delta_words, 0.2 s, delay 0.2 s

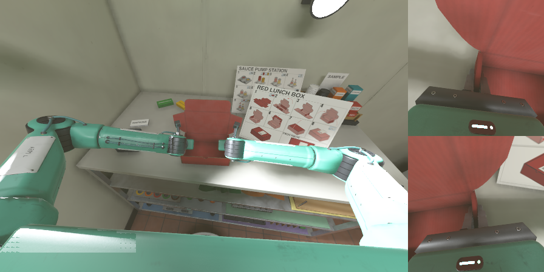R 128 553 461, 6 70 71, 100 -3 -6, 9. L -101 568 477, 3 74 67, 100 2 -6, 10. Base. Head 3 47. Camera 600, 0 73 68, 100 0 0

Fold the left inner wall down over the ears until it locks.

R right 1 down 4 away 5 tipaway 0 close 3 L right 1 down 3 away 5 tipaway 0 close 4 B500500499
